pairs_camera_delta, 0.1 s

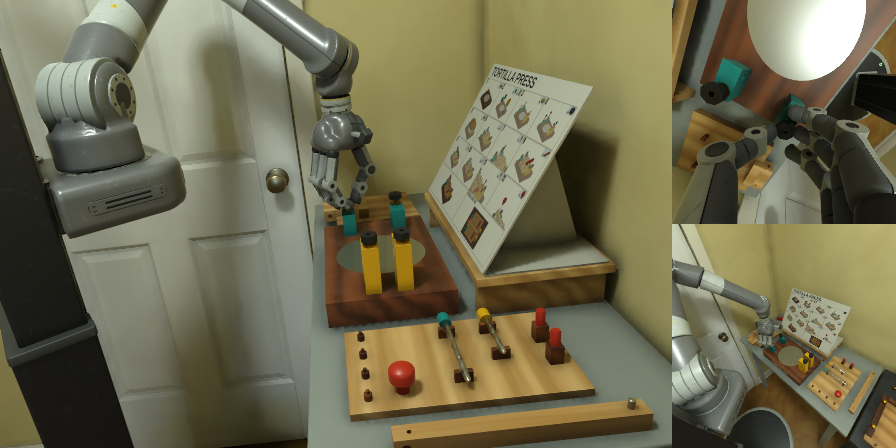R 22 -58 1079, 11 92 37, -86 28 -43, 21, tips 0 -21 175, 30 14 176, 0 22 178, -30 13 175. Base. Camera 461, -11 -93 -36

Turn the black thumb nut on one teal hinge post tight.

position x=-2 y=+2 z=-3 rotation rx=-0.2 ry=-0.1 rz=+0.0 grip=-15 thumb thumb_x=+0 thumb_y=+8 thumb_z=-3 index index_x=+0 index_y=+0 index_z=+0 middle middle_x=+0 middle_y=-7 middle_z=-2 ring ring_x=+0 ring_y=+2 ring_z=+1 | base forward=+0 left=+0 turn_left=+0.0
